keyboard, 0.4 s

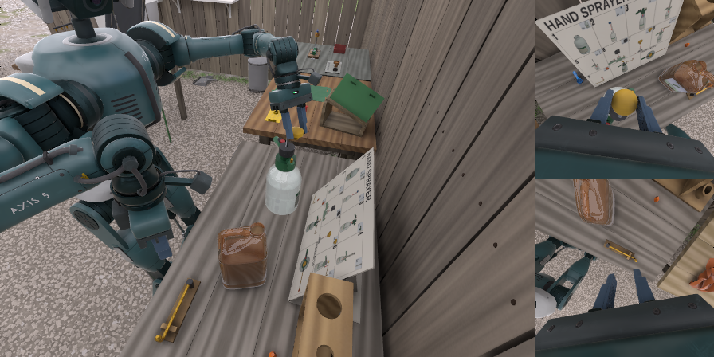R -171 408 271, -1 100 1, 43 1 -90, 31. L 95 413 646, 23 91 -33, -81 -1 -59, 40. Base. Camera 746, 2 68 74, 100 -3 0

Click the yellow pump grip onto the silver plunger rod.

L> a7 w10 x39
